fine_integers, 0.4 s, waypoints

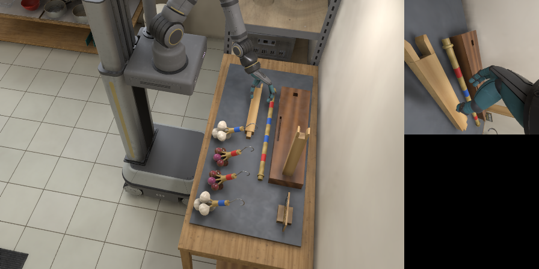R 445 -40 79, -2 -54 -84, 100 -2 -1, 54, tips 12 6 105, 18 73 105, 4 73 105. Base. Camera 433 -1045 1219, -13 56 -82, 98 22 0
44504,-4043,7889,19230,18854,-5709,5423,1242,586,10459,1753,7260,10538,362,7278,10497,0,0,0

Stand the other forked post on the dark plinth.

43757,-4568,6583,18989,18678,-5873,5401,1246,742,10461,1755,7107,10540,365,7139,10498,9,2,3
